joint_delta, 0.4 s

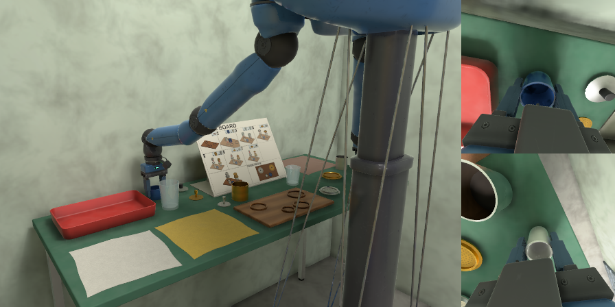R joints 59 19 79 0 -98 -38, 327 -621 37, 0 0 -100, -35 -94 0, 44. L joints 10 45 33 0 -78 -10, 660 312 28, 0 0 -100, -1 -100 0, 56. Torso joints 717. Base. Camera -635 915 552, 77 -59 -26, -61 -79 -1

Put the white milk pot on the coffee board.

R500499501500500500491 L500502495500503500494 B500500500
